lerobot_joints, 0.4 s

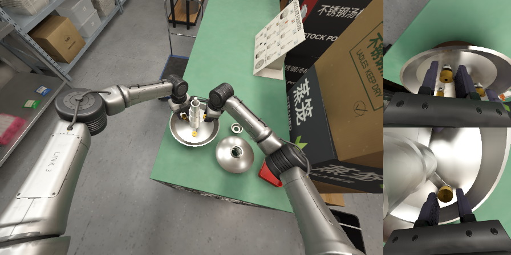R joints 52 15 -55 75 56 -91 -45, 586 -57 92, 0 19 -98, 100 2 0, 33. L joints 82 15 -109 64 104 -70 -102, 592 71 92, -17 -10 -98, 53 -85 0, 33. Torso joints 468. Base. Camera 221 4 716, 43 3 -90, 6 -100 0
{"right_j1.pos": 51.9, "right_j2.pos": 14.7, "right_j3.pos": -55.4, "right_j4.pos": 74.9, "right_j5.pos": 56.2, "right_j6.pos": -91.1, "right_j7.pos": -45.5, "right_grip.pos": 35, "left_j1.pos": 81.9, "left_j2.pos": 14.9, "left_j3.pos": -109.0, "left_j4.pos": 64.4, "left_j5.pos": 103.8, "left_j6.pos": -69.6, "left_j7.pos": -102.0, "left_grip.pos": 35, "t1.pos": 468.1, "forward.pos": 0.0, "left.pos": 0.0, "turn_left.pos": 0.0}

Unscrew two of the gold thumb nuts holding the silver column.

{"right_j1.pos": 47.2, "right_j2.pos": 14.2, "right_j3.pos": -50.9, "right_j4.pos": 81.2, "right_j5.pos": 46.1, "right_j6.pos": -92.4, "right_j7.pos": -12.4, "right_grip.pos": 35, "left_j1.pos": 81.7, "left_j2.pos": 10.9, "left_j3.pos": -109.0, "left_j4.pos": 60.2, "left_j5.pos": 101.6, "left_j6.pos": -75.4, "left_j7.pos": -133.2, "left_grip.pos": 35, "t1.pos": 467.6, "forward.pos": 0.0, "left.pos": -0.1, "turn_left.pos": 0.0}
